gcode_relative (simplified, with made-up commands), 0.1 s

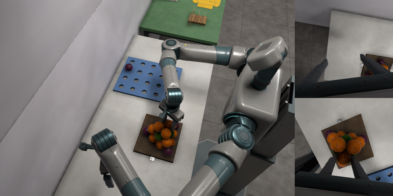R 373 128 928, 0 0 -100, 92 -40 0, 53. L 502 505 1073, 0 0 -100, 41 -91 0, 128. Camera 244 782 2079, 21 -54 -81, -92 -39 2

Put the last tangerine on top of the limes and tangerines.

T1 G91 G1 X0.0 Y0.0 Z0.0 A-0.1 B-0.2 C0.0 S51.9
